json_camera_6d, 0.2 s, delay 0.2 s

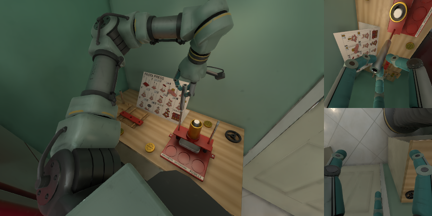R 468 320 247, 0 77 63, -42 -58 70, 142, tips 0 -82 147, 71 41 147, -71 41 147. L 97 -83 458, -6 45 89, 13 89 -44, 24, tips 0 29 146, 15 -4 146, -16 -3 146. Base. Head 44 39. Camera 595, 0 -77 -64
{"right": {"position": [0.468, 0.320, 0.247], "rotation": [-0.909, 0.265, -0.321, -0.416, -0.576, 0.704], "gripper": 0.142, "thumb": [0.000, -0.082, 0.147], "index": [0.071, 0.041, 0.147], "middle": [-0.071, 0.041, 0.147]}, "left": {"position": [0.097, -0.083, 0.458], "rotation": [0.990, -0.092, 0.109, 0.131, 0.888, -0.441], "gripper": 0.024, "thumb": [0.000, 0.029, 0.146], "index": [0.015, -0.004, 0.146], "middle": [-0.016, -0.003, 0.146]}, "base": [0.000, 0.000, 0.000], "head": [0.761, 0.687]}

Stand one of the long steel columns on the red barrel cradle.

{"right": {"position": [0.468, 0.320, 0.247], "rotation": [-0.909, 0.265, -0.321, -0.416, -0.576, 0.703], "gripper": 0.142, "thumb": [0.000, -0.082, 0.147], "index": [0.071, 0.041, 0.147], "middle": [-0.071, 0.041, 0.147]}, "left": {"position": [0.097, -0.075, 0.464], "rotation": [0.990, -0.092, 0.108, 0.131, 0.888, -0.440], "gripper": 0.010, "thumb": [0.000, 0.029, 0.146], "index": [-0.003, -0.001, 0.138], "middle": [0.003, -0.001, 0.138]}, "base": [0.000, 0.000, 0.000], "head": [0.760, 0.687]}
